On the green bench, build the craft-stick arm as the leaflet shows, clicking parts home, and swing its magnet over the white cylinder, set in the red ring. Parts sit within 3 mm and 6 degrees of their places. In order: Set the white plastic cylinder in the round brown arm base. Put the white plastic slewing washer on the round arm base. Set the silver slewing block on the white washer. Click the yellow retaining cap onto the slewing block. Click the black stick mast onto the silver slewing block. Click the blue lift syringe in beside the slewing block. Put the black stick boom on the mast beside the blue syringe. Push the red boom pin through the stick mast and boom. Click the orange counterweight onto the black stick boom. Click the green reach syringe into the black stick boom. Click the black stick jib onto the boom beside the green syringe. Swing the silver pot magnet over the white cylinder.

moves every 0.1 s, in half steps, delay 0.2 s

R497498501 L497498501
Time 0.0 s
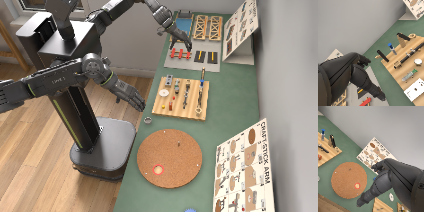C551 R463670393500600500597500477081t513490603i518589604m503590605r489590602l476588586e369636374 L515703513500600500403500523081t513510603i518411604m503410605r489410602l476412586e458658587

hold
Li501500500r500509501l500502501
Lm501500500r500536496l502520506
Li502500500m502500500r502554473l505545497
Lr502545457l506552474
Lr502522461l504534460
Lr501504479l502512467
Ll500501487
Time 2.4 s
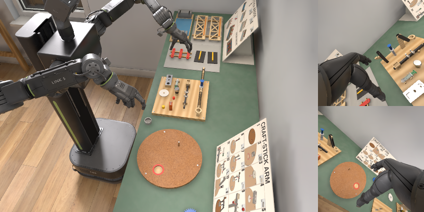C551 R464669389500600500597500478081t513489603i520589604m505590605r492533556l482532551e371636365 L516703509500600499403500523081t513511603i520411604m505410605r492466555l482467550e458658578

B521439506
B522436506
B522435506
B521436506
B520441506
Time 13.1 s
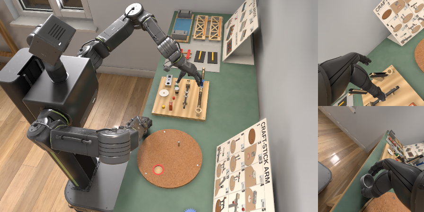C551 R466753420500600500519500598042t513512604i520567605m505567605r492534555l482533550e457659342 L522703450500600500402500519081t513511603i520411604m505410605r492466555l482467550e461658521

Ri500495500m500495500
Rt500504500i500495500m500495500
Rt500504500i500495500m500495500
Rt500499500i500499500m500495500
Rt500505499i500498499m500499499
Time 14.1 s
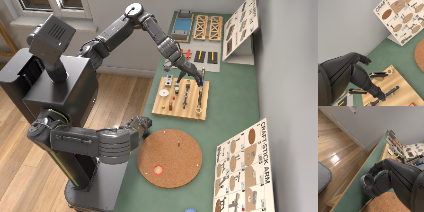C551 R466753420500600500519500598030t513518604i520560605m505560605r492534553l482533548e457659342 L522703450500600500402500519081t513511603i520411604m505410605r492466555l482467550e461658521

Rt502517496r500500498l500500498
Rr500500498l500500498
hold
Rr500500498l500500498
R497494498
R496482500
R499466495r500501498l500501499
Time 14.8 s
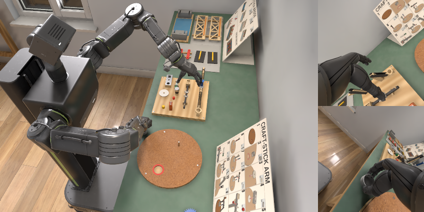C551 R466753420500600500519500598030t513517604i520560606m505560605r492533550l482533545e457659342 L522703450500600500402500519081t513511603i520411604m505410605r492466555l482467550e461658521

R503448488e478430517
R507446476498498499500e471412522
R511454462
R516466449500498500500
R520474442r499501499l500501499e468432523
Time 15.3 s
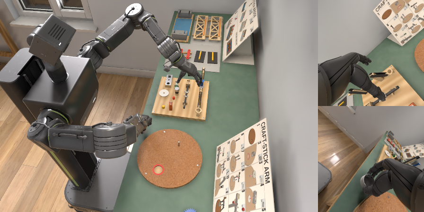C551 R466746418500600500518500598030t513517604i520560606m505560605r492534548l482534544e453647344 L522703450500600500402500519081t513511603i520411604m505410605r492466555l482467550e461658521

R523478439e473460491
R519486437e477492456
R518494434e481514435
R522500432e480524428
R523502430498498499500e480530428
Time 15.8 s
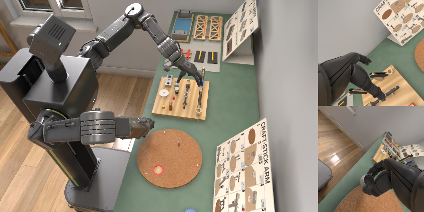C551 R470741407500600501518499598030t513517604i520560606m505560605r491535547l482535543e447640341 L522703450500600500402500519081t513511603i520411604m505410605r492466555l482467550e461658521

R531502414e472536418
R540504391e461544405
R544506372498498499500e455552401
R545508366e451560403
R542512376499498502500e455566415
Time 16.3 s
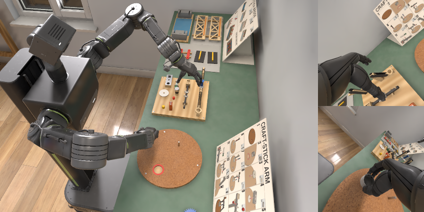C551 R477741391500600501517499599030t513517604i520560606m505560605r491535547l482535543e441647324 L522703450500600500402500519081t513511603i520411604m505410605r492466555l482467550e461658521

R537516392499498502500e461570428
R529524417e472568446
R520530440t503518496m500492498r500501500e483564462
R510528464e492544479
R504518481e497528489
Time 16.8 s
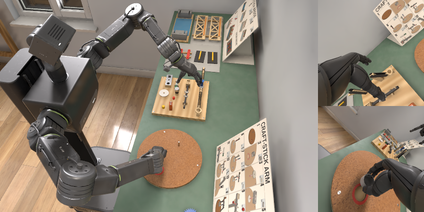C551 R484744370499600501515499599030t513517604i520560606m505560605r491535547l482535543e434660310 L522703450500600500402500519081t513511603i520411604m505410605r492466555l482467550e461658521

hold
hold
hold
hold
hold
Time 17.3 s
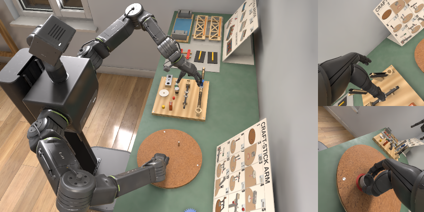C551 R486747367500600500515500599030t514517604i520560606m505559605r491536547l482535543e433663309 L522703450500600500402500519081t513511603i520411604m505410605r492466555l482467550e461658521

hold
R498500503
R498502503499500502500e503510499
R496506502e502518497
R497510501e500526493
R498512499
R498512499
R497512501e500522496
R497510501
